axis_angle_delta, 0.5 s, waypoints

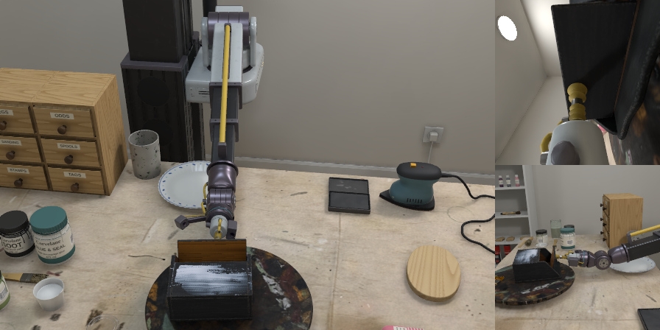R 159 -893 863, 12 -98 16, -16 -18 -97, 40. Camera 351 -1829 1758, -11 81 -58, 99 13 0

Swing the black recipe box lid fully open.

position: -0.2 1.3 -0.9; rotation: 1.00 0.08 0.00 5.6
